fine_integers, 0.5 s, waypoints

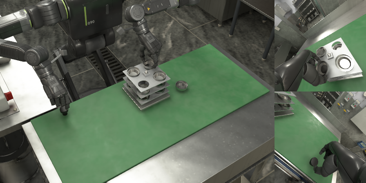R 406 -346 82, 0 0 -100, 99 13 0, 29, tips 15 17 124, 15 77 125, 6 44 75, -10 41 66, -21 39 60. L 447 56 150, 0 0 -100, -97 -25 0, 33, tips 15 -13 124, 15 -78 125, 6 -44 64, -10 -42 58, -21 -41 52. Base. Camera 1326 -574 1079, -58 38 -72, 54 84 1
40551,-34566,8208,-20712,-23591,-70,2860,1518,1664,12424,1541,7696,12534,647,4352,7450,-960,4057,6628,-2137,3897,5975,44703,5611,14966,24855,-19203,-62,3328,1498,-1287,12425,1499,-7785,12538,643,-4446,6447,-1029,-4172,5754,-2142,-4075,5229,0,0,0

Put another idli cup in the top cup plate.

40551,-34622,8198,-20714,-23599,-76,2776,1508,1690,12424,1541,7800,12530,646,4324,7468,-964,4053,6574,-2078,3864,5927,44664,5634,14170,24843,-19191,35,3750,1502,-971,12436,1469,-8103,12555,642,-4447,6438,-1049,-4194,5726,-2103,-4073,5223,50,-27,10
